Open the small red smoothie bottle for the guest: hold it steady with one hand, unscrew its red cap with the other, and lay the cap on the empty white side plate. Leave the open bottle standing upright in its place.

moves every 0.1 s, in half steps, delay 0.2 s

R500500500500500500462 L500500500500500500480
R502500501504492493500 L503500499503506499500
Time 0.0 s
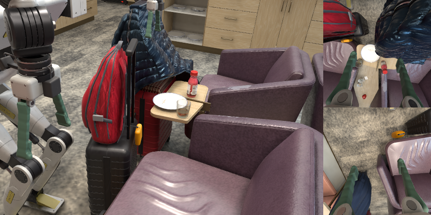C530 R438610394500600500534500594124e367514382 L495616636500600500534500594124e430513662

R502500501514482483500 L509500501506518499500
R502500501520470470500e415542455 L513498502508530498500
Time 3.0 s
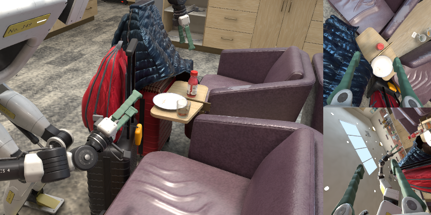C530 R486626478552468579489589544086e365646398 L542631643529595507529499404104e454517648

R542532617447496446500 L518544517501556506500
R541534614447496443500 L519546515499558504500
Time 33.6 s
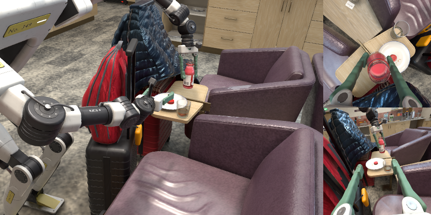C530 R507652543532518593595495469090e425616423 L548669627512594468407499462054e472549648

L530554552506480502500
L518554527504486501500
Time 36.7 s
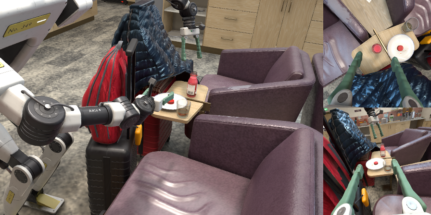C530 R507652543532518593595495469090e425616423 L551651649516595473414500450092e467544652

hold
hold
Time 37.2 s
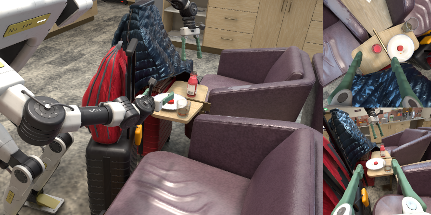C530 R507652543532518593595495469090e425616423 L551651649515595473414500450092e467544652

hold
hold
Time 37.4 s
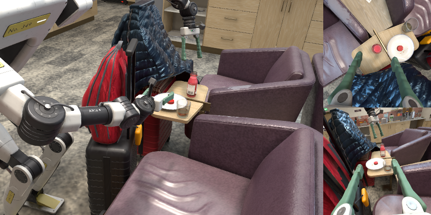C530 R507652543532518593595495469090e425616423 L551650649516595473414500450092e467543652

hold
hold
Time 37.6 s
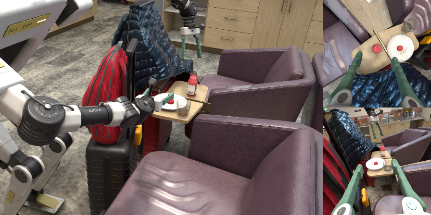C530 R507652543532518593595495469090e425616423 L551650649515595473414500450092e467543652

hold
hold
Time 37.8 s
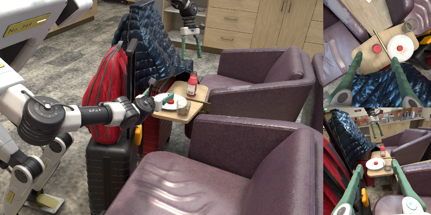C530 R507652543532518593595495469090e425616423 L551650649515595473414500450092e467543652

hold
hold
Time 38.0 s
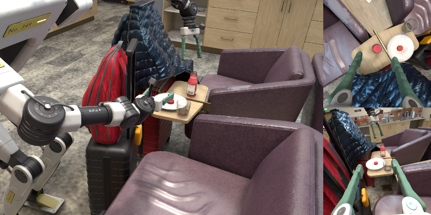C530 R507652543532518593595495469090e425616423 L551650649515595473414500450092e467543652

done
